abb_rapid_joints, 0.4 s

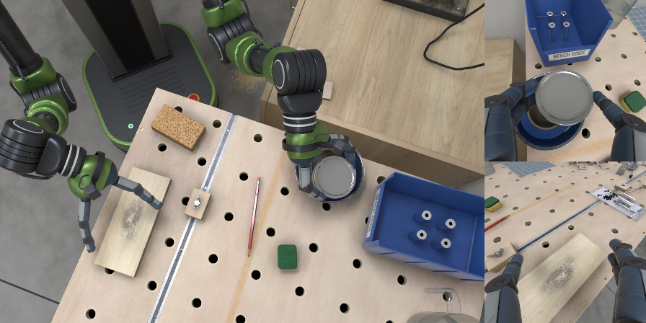R joints 0 24 123 43 -100 87, 654 -142 85, 78 5 -63, 14 -99 9, 126, tips 0 -75 146, 12 74 147, -12 74 147. L joints 5 37 104 21 -89 110, 746 277 99, 58 34 -74, 51 -86 1, 80, tips 0 50 146, 12 -49 147, -12 -46 147. Torso joints 455. Camera 842 38 930, -23 10 -97, 42 91 -1
T_ROB_R: MoveAbsJ [0.3,23.8,122.7,43.3,-99.7,86.7], vmax, fine, tool0;
T_ROB_R: g_MoveTo 126.1;
T_ROB_R: Set_thumb [0.0,-74.9,145.6];
T_ROB_R: Set_index [11.5,73.7,146.7];
T_ROB_R: Set_middle [-11.5,73.7,146.7];
T_ROB_L: MoveAbsJ [4.7,37.2,104.5,20.7,-88.7,110.2], vmax, fine, tool0;
T_ROB_L: g_MoveTo 80.0;
T_ROB_L: Set_thumb [0.0,49.7,145.8];
T_ROB_L: Set_index [11.5,-48.7,146.5];
T_ROB_L: Set_middle [-11.5,-46.1,146.8];
Set_torso [454.5];

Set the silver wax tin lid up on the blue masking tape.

T_ROB_R: Set_index [11.5,73.6,146.8];
T_ROB_L: MoveAbsJ [6.0,35.1,107.9,21.1,-90.7,110.2], vmax, fine, tool0;
T_ROB_L: g_MoveTo 65.1;
T_ROB_L: Set_thumb [0.0,38.0,145.7];
T_ROB_L: Set_index [11.5,-37.3,146.4];
T_ROB_L: Set_middle [-11.5,-37.9,146.7];
